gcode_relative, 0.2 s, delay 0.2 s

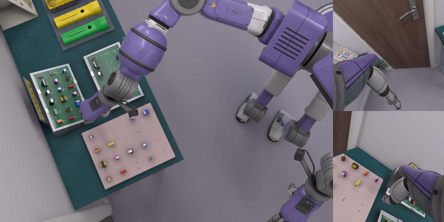R 550 -571 851, 3 -3 -100, 83 -56 4, 14, tips 15 26 125, 15 68 126, 7 44 74, -10 40 66. L 502 20 1021, 0 0 -100, -100 0 0, 96, tips 15 12 123, 21 -106 124, 4 -106 125, -13 -107 122. Base. Camera 639 -280 2048, -18 -9 -98, -53 85 2

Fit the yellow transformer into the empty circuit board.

T1 G91 G1 X40.3 Y30.1 Z-1.9 A0.2 B0.0 C0.3 S14.2
